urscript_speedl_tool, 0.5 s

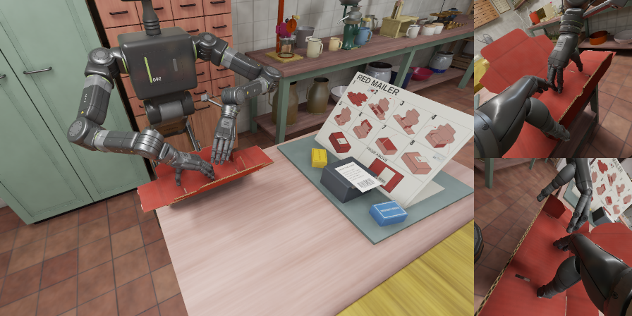R -178 595 633, 3 100 0, 93 -3 37, 96, tips 16 -11 122, 21 105 125, 4 106 125, -12 107 122, -28 103 103. L -101 552 727, -27 95 -14, 4 16 99, 96, tips 16 13 123, 21 -106 124, 4 -107 125, -13 -107 121, -28 -105 102. Base. Camera 1430, -3 62 78, 100 4 0

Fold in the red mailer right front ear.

speedl(in_tool([0.000, 0.000, 0.000, 0.00, 0.00, 0.00]), a=5) # right
rq_move(25) # right
set_thumb([0.000, 0.000, 0.000]) # right
set_index([0.000, 0.000, 0.000]) # right
set_middle([0.000, 0.000, 0.000]) # right
set_ring([0.000, 0.000, 0.000]) # right
set_little([0.000, 0.000, 0.000]) # right
speedl(in_tool([-0.002, 0.028, 0.052, -0.27, -0.01, -0.07]), a=5) # left
rq_move(1) # left
set_thumb([-0.002, -0.001, -0.001]) # left
set_index([0.000, 0.000, 0.000]) # left
set_middle([0.000, 0.000, 0.000]) # left
set_ring([0.000, 0.000, 0.000]) # left
set_little([0.000, 0.000, 0.000]) # left
set_base([0.000, 0.000, 0.000])
